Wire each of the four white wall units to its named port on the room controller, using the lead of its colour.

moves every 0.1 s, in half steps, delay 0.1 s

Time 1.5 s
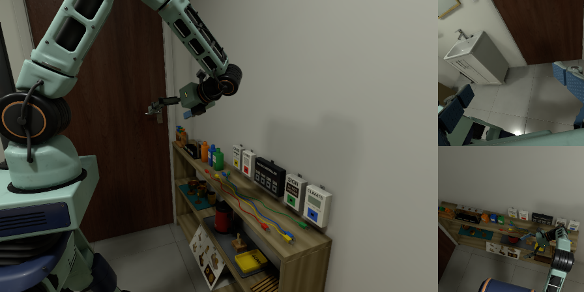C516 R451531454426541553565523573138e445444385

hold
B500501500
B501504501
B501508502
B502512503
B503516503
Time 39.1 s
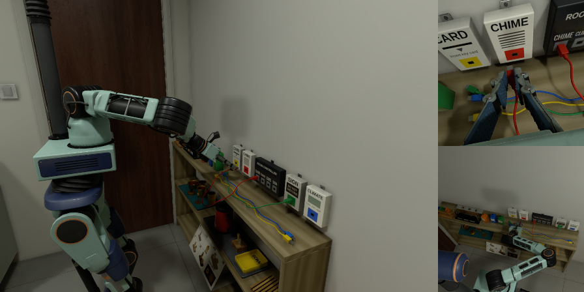C516 R514603513569565532543498410014e464525409

R524512503502506508500
R510508506
hold
R500502500500500500500
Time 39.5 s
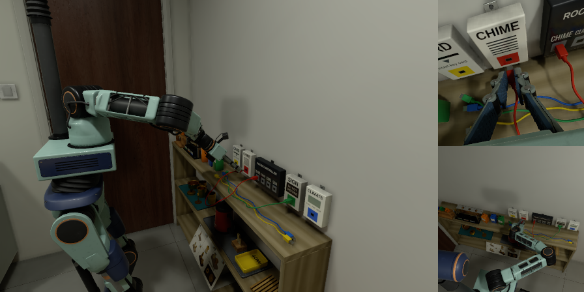C516 R517605514567567531541500409014e465525411

hold
R503500499
R508500503500498500500
R514500504501498498500
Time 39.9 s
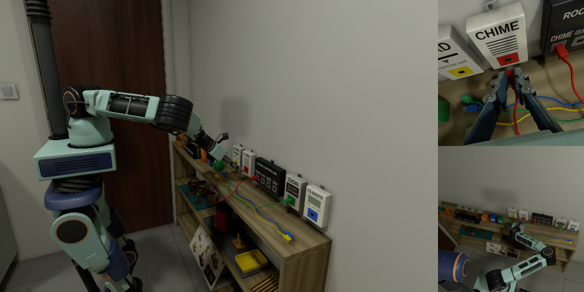C516 R518605514567567531541500409014e465525411

R517500506502498497500
R517500506
R516500508
R516500508
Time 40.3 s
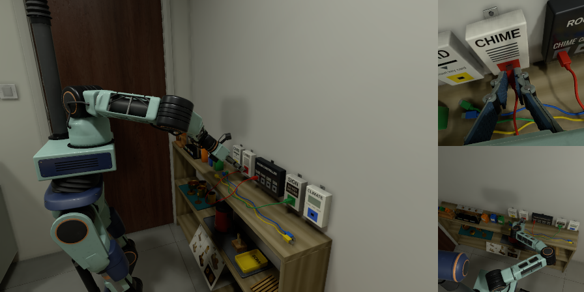C516 R521605515568566532542501409014e466526412

R519500507
R521500508
hold
hold
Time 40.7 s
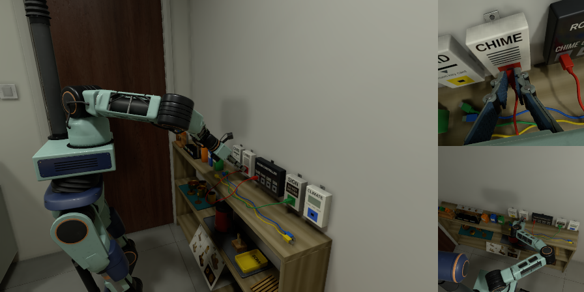C516 R523605516567567532542501409014e466525413

hold
hold
R517500506
R521500508
R523500509
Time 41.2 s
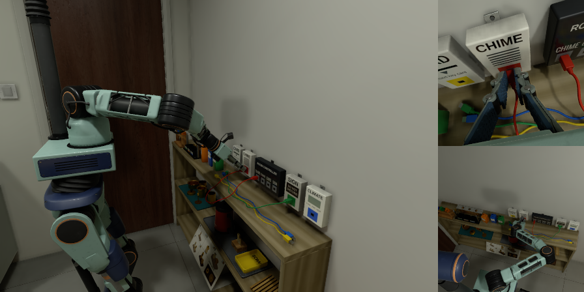C516 R523605516567567532542501409014e466525413

R524500510
hold
R519500507
R513500506
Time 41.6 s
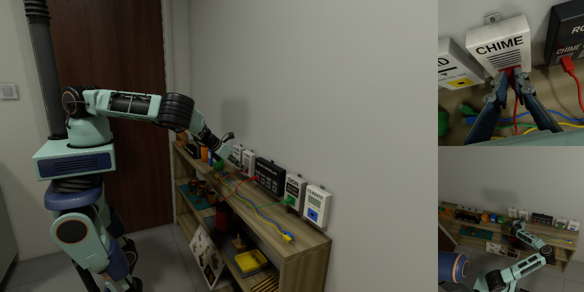C516 R524605516567567532542501409014e466524414

R506500501
R502500501
R498500499
hold
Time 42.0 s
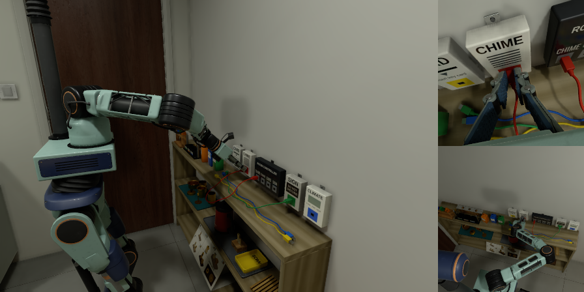C516 R524605516567567532542501409014e466525413

hold
R500500500500500500510
R498498499
R492490497500492500500
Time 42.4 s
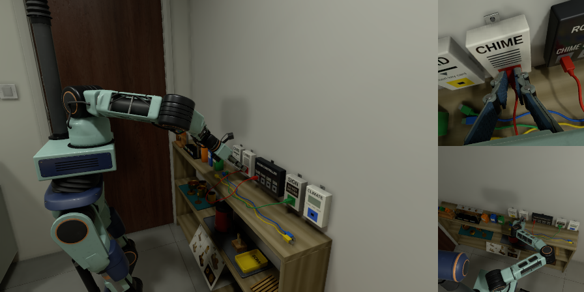C516 R524605516568566532542501409019e466525413

R487482494501484498500
R478476494501474498500
R470474495500466500500
R468480499500464500500
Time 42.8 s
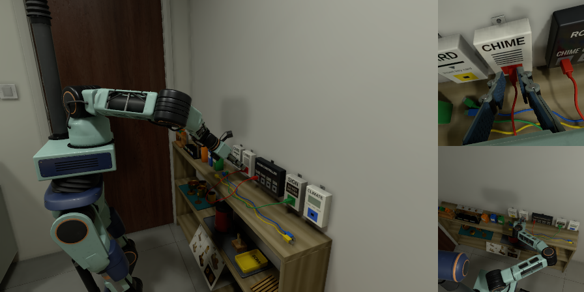C516 R520601515563566542555500417024e462517405

R468492506500464500500
R468500511500462500500
R471504513500462500500
R470508514502462501500
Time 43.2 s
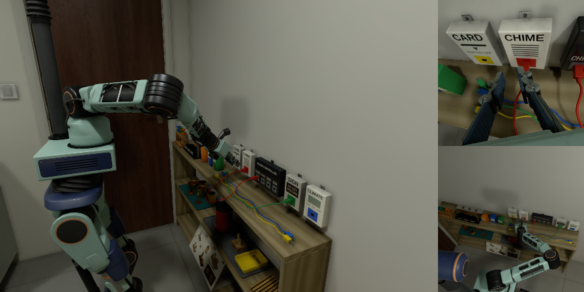C516 R512599517549565558576500436024e460509402

R469510516502464501500
R472512515500464500500
R473518516500462500500
R481528516500464500500
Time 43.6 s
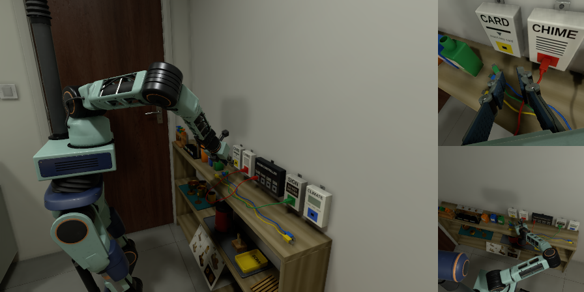C516 R506601520531565570591500459024e461504405

R486536515500466500500
R493532512500474500500
R497524508499484502500
R501514503
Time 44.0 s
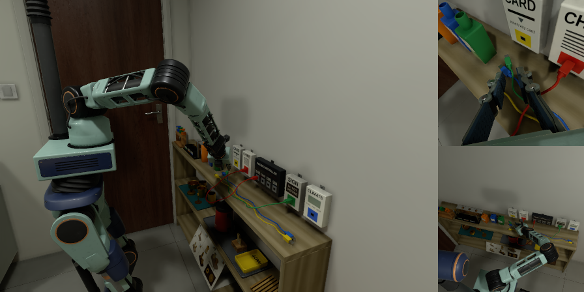C516 R503608523515565575598500481024e464504413

hold
hold
R500500500
R501500503
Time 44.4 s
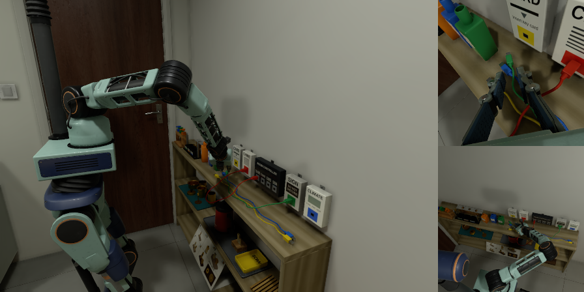C516 R503609523513565575598500482024e465504413

R502502513
R506506528
R510510549501498498500
R513514567
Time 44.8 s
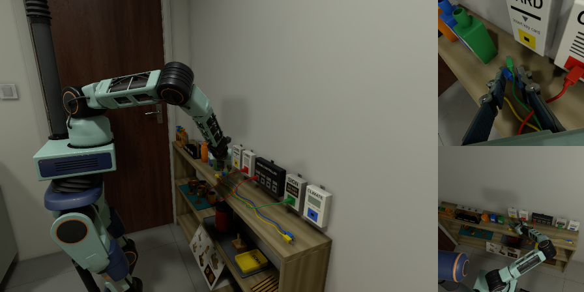C516 R505610529513565575599500483024e467506418

R513518569500498500500
R513524560
R507526542
R503526521501500498500
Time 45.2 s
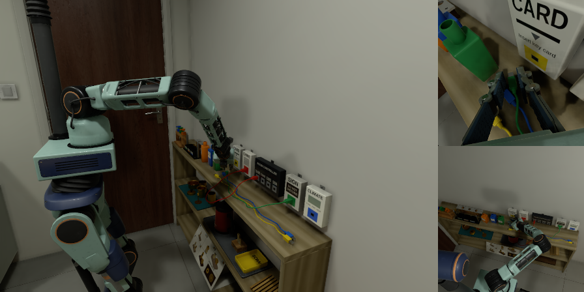C516 R507615542512565575599500484024e471512430

R500518507
R500508500
R496504491
R495502485
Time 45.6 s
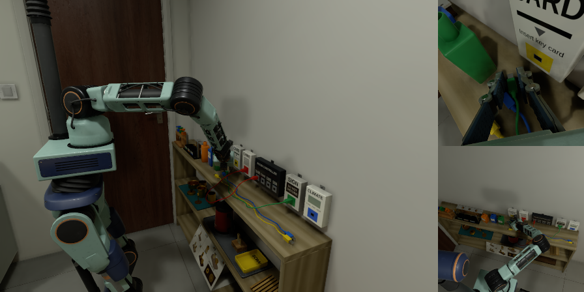C516 R507618543512564576599500484024e471515429

R493500484
R495500485
R497500489
R499500494
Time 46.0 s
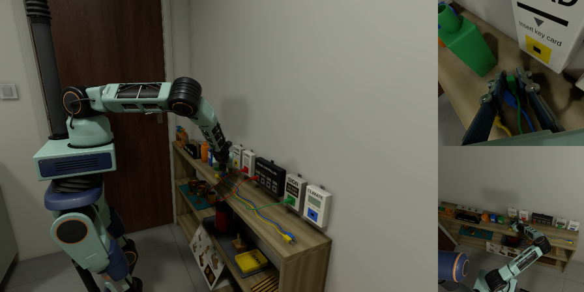C516 R506618540512564576599500484024e471515426

R499502497
hold
hold
hold
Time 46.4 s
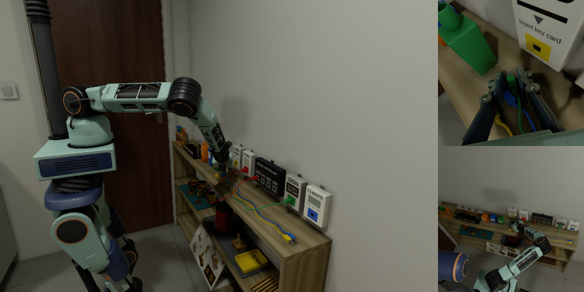C516 R506618539512564576599500484024e471515426

R500500500500500500475
R500498500
hold
R501498503
R502498508
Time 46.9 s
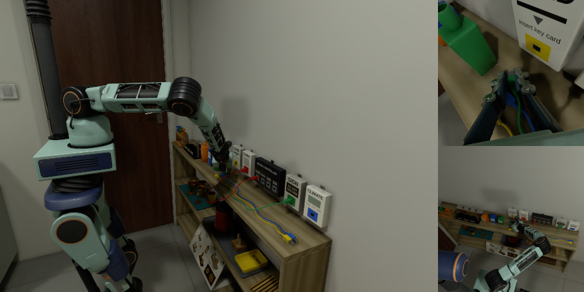C516 R506618539512564576599500484014e471515426

R505498515
R506500520
R505502519500500500510
R504502512
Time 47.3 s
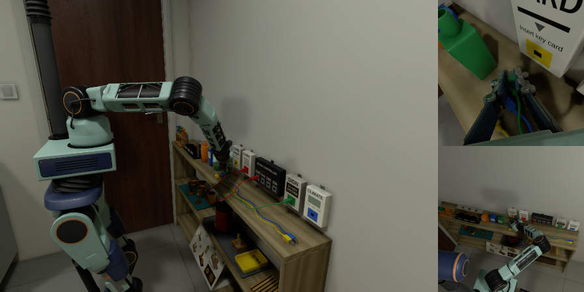C516 R507618543512564576599500484015e471515430

R501500506
R500500500
R499500497
R498500492
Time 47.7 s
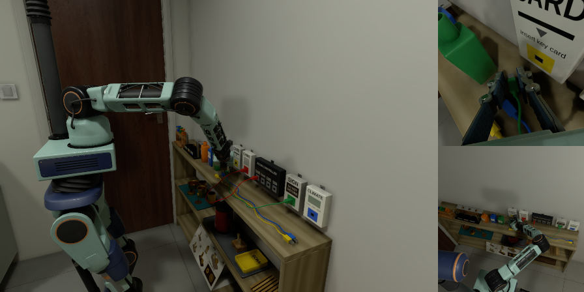C516 R507618544512564576599500484024e471515430

R498502487
R498502487
R498502492
hold
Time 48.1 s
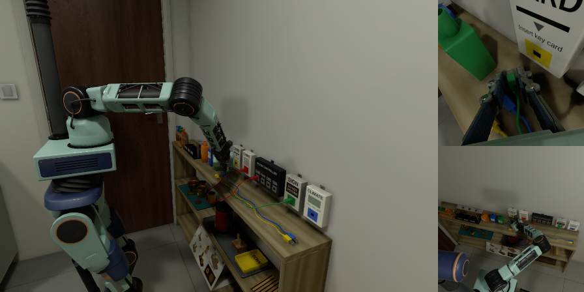C516 R507618541512564576599500484024e471515428

R501500498
hold
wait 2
R499500497
R499500494
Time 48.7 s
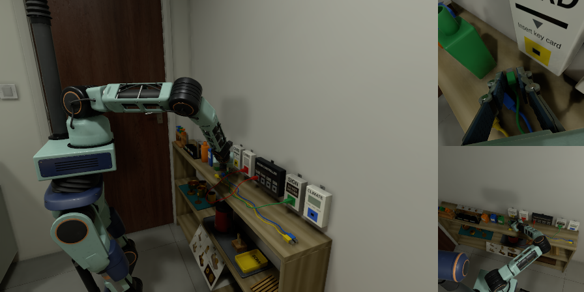C516 R507618541512564576599500484024e471515428

R499500494
R498500496
hold
R500500500
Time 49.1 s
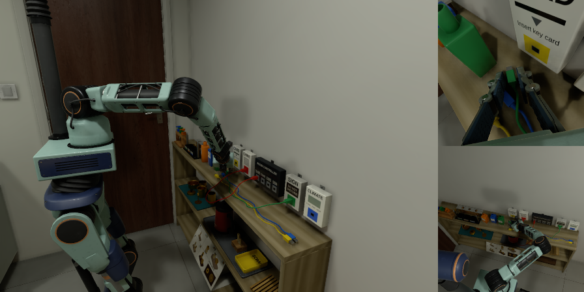C516 R506618540512564576599500484024e471515427

R500500500500500500475
hold
hold
hold
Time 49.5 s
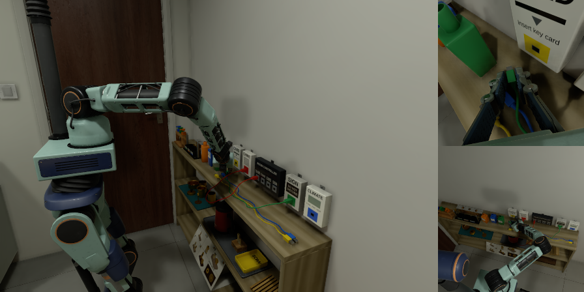C516 R506618540512564576599500484015e471515427

R500498500
R500486500500504500500
R499468497500508500500
R497444493500512500500
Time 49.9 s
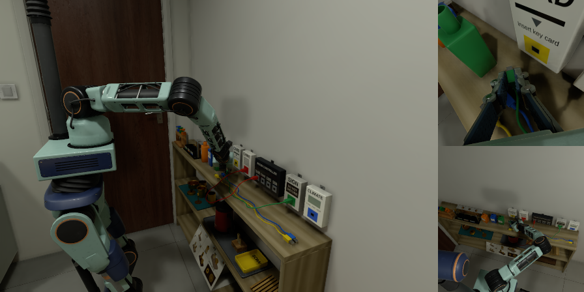C516 R506616540514564575598500482014e470513425

R496426488502516501500
R496422465503524499500
R501428437504530498500
R506454410506530499500
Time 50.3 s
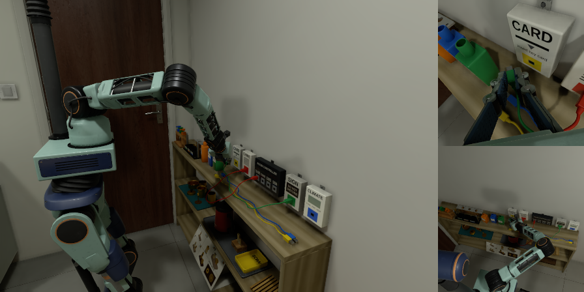C516 R506601534526564573594499467014e464505412

R514482394504530500500
R521498391504528500500
R522502392503528499500
R526502396501528498500
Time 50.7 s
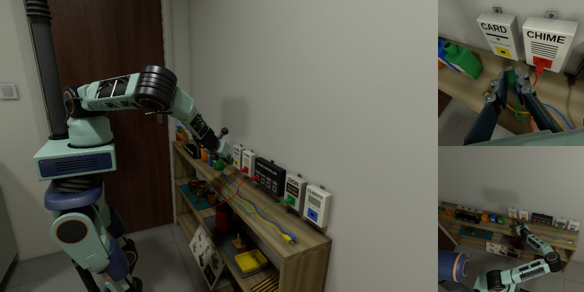C516 R509597511542561567585500447014e452510391

R534502396501528498500
R540502398501528498500
R545502401503528499500
R552502405502528497500
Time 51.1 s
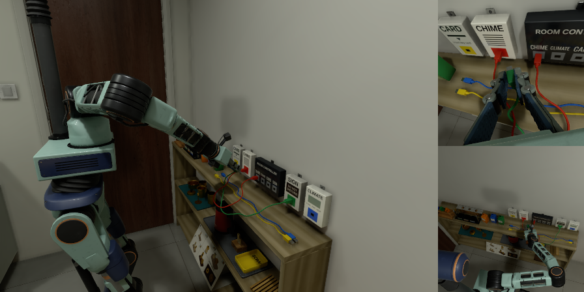C516 R517597488556560557571501430014e440514378

R555502407502528497500
R561502406501530498500
R566506412501530498500
R560524441499526497500
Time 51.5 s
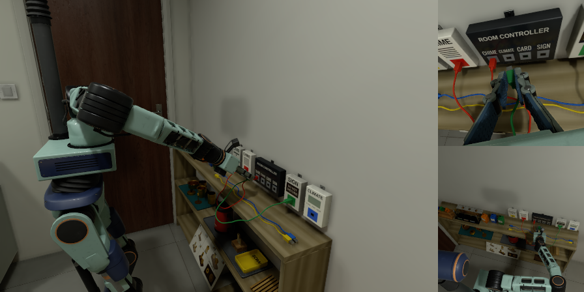C516 R530597467568558545554501416014e434518374

R552540469499522497500
R537540490501516498500
R520528503501508498500
R509514505
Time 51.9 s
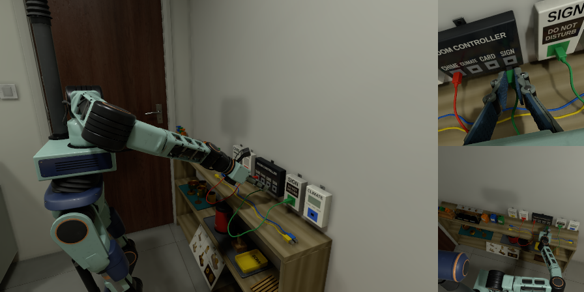C516 R540605461574557535542501409014e436530376

hold
hold
hold
R506498506500504500500
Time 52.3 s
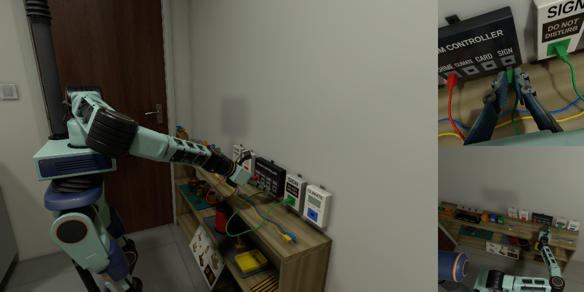C516 R541606461575557534541501409014e436531376

R514496508501508498500
R518498509
R517500506499502497500
R519498507
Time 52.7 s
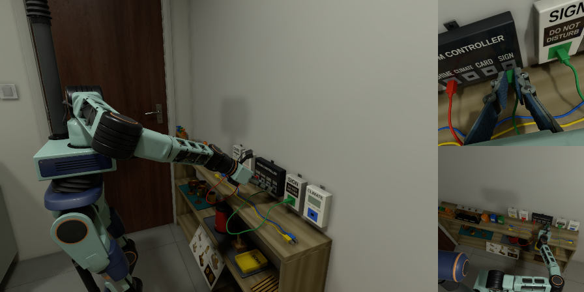C516 R544605463577556532538500408014e438533378

R518498509500502500500
R518498509
R518498509
R519498507
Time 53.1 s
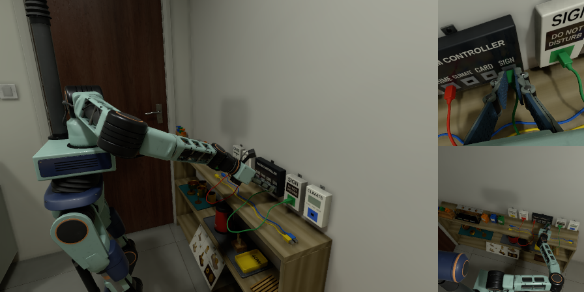C516 R546605464576557531537501407014e441532380

hold
hold
hold
hold
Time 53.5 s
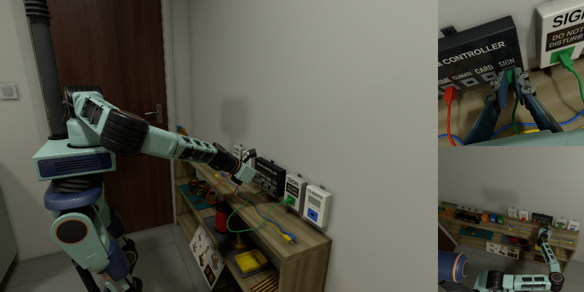C516 R547605464576557531537501407014e441532380

R516498508
R520498510
R521498511
R523498512
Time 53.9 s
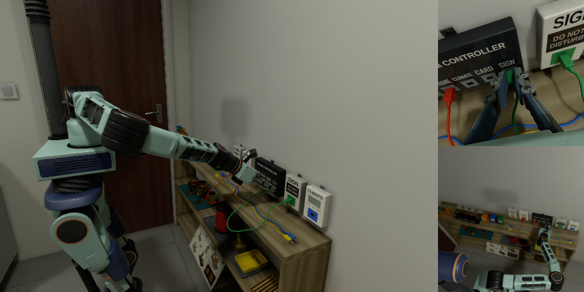C516 R547605464576557531537501407014e442531381

hold
hold
R515498507
R507498504
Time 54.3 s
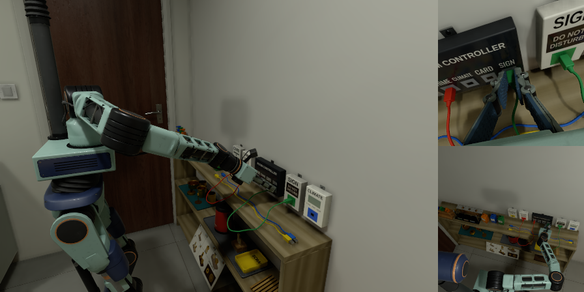C516 R547605464576557531537500407014e442531381

R502498501
R499498502
R499498502
hold
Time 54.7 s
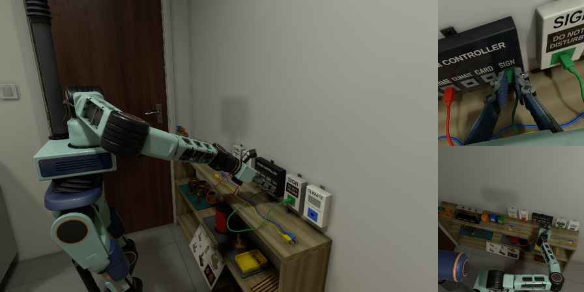C516 R547605464577556531537500407014e441533380

hold
R499498502501498498510
hold
hold
hold
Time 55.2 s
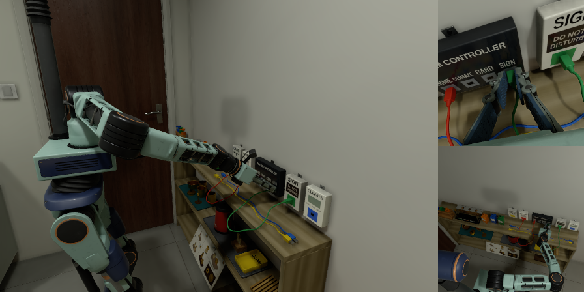C516 R547605465577556532538500407024e441533380

R498496496500498500500
R491486495499494502500
R480476495499486502500
R469468500499476502500
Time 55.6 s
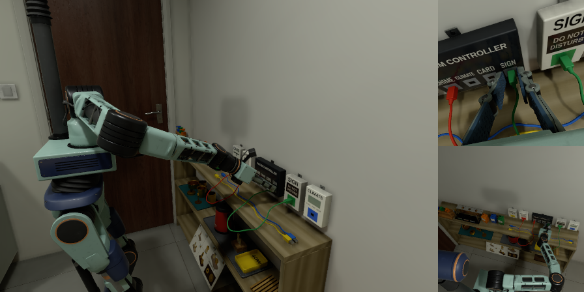C516 R545603464575556534541500409025e439527378

R462468512498468503500
R460478530498466503500
R463490545498464503500
R465496553498464503500
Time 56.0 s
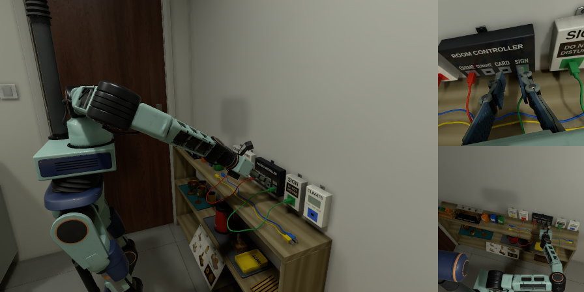C516 R537597468565558550561500421025e440512379

R464498555498464503500
R462500557498464503500
R464500555498464503500
R462500557498464503500
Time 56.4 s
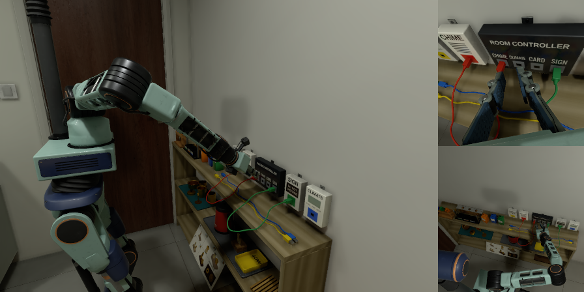C516 R529597481547560565581500441025e446501387

R464500558497464501500
R462500557497464501500
R462500557496464502500
R461498558496464502500
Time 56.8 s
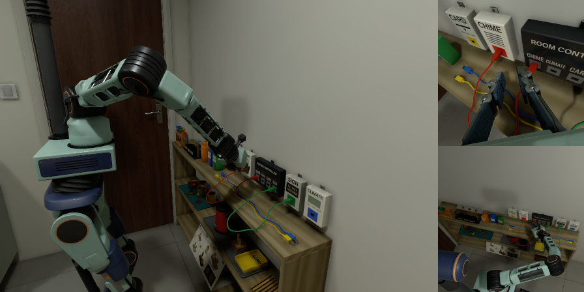C516 R520597493528562574594500465025e454495398

R462500557497466501500
R464500555497466501500
R466506552496464500503
R468514551496464500500e530510554
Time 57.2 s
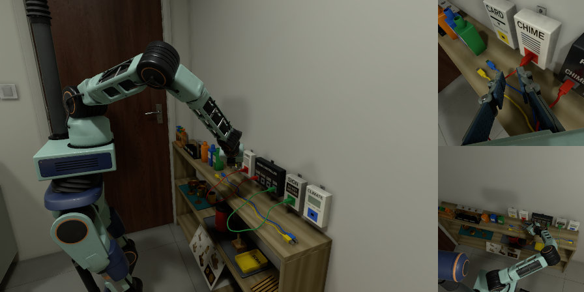C516 R512597506507564577600500491025e460493410

R474528543497466501500
R481544531497470501500
R491548518497478501500
R496538510498486499500
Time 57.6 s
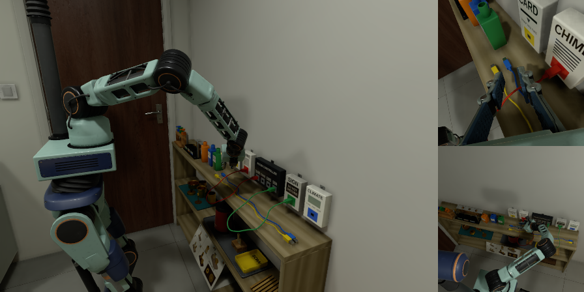C516 R507604514488566575599500516028e467501420

R498522503500494500500
R500508500500498500500
hold
hold
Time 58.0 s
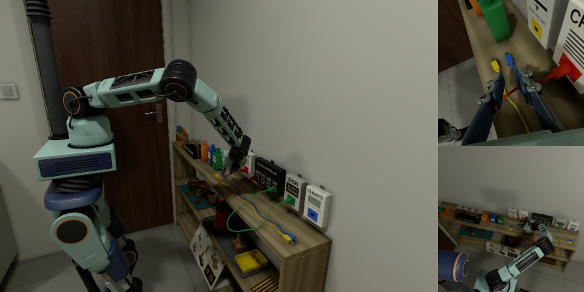C516 R506609515484566574598500521028e468503422

hold
R499502513500496500500
R497508528500490500500
R493516550500482500500
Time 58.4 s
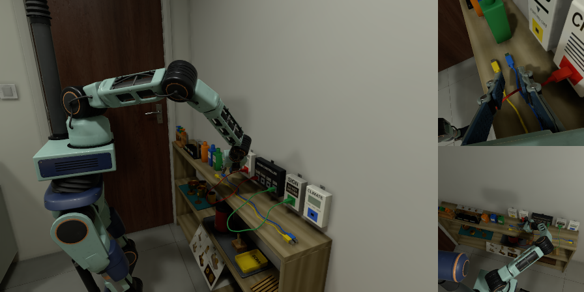C516 R506609518482566573597500524028e469505425

R491520560500478500500
R490526555500482500500
R491530541500490500500
R492528524500496500500
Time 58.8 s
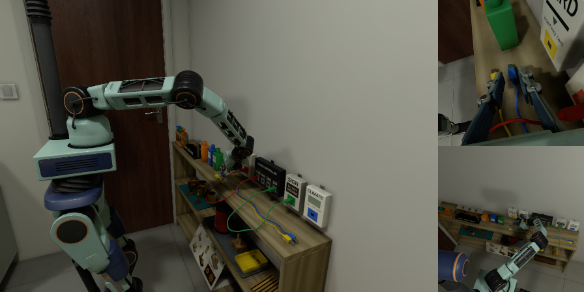C516 R504615529472566570593500537028e472512437

R496522514
R499512506
R498506503
hold
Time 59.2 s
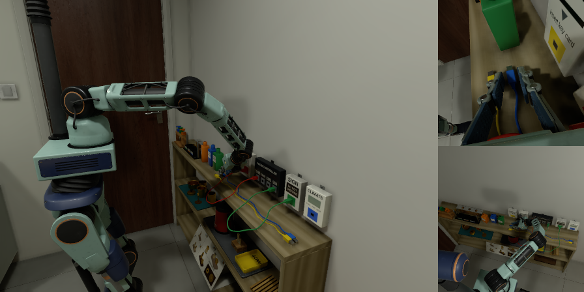C516 R503618531472566570593500537028e473515438

hold
hold
R501500498500500500472
hold
R500500500
